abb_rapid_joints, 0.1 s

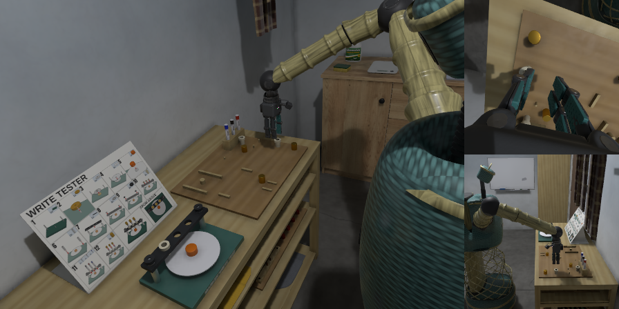R joints 147 53 12 101 -61 -61 18, 691 -522 108, 0 1 -100, 0 100 1, 38. Torso joints 541. Base. Camera 105 595 794, 51 -68 -53, -84 -52 -13
MoveAbsJ [146.9,52.8,12.1,101.3,-60.6,-60.7,18.3], vmax, fine, tool0;
g_MoveTo 38.4;
Set_torso [540.9];
Set_base [0.0,0.0,0.0];

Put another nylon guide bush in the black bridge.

MoveAbsJ [146.9,54.1,11.3,99.6,-61.6,-61.3,16.3], vmax, fine, tool0;
